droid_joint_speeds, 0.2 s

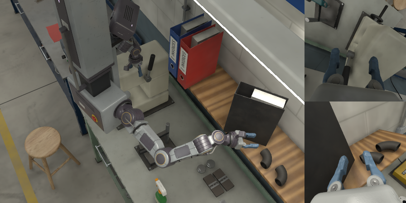R joints 137 103 94 78 54 25 75, 329 -720 676, 76 -61 -21, -63 -78 0, 37. L joints 157 7 48 118 31 -47 20, 305 64 515, 0 0 -100, 0 100 0, 72. Torso joints 813. Base. Camera -529 -996 2021, 40 44 -80, 74 -68 0

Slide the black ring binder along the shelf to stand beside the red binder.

[-0.14, -0.41, -0.28, -0.89, -0.39, -0.37, -0.20, 0.49, 0.00, 0.00, 0.00, 0.00, 0.00, 0.00, 0.00, 0.00, 0.000, 0.000, 0.000, 0.00]
